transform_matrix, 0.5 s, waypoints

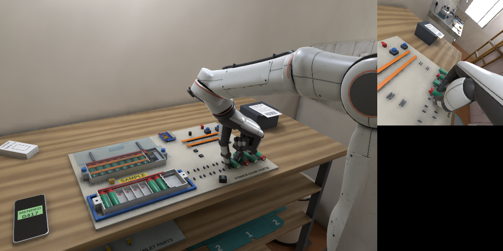R 524 35 850, -1 4 -100, 27 -96 -5, 2, tips 22 50 177, 22 83 178, 9 62 94, -14 58 83, -30 58 75. Base. Camera -213 385 1360, 86 -23 -45, -24 -97 4
matrix: 0.962 0.273 -0.011 0.524 0.273 -0.961 0.045 0.035 0.002 -0.046 -0.999 0.850; gripper: 0.002; thumb: 0.022 0.050 0.177; index: 0.022 0.083 0.178; middle: 0.009 0.062 0.094; ring: -0.014 0.058 0.083; little: -0.030 0.058 0.075
base: 0.000 0.000 0.000

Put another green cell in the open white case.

matrix: 0.962 0.272 -0.014 0.523 0.272 -0.961 0.047 0.036 -0.001 -0.049 -0.999 0.871; gripper: 0.000; thumb: 0.022 0.060 0.174; index: 0.023 0.075 0.175; middle: 0.009 0.063 0.090; ring: -0.015 0.060 0.079; little: -0.031 0.059 0.073
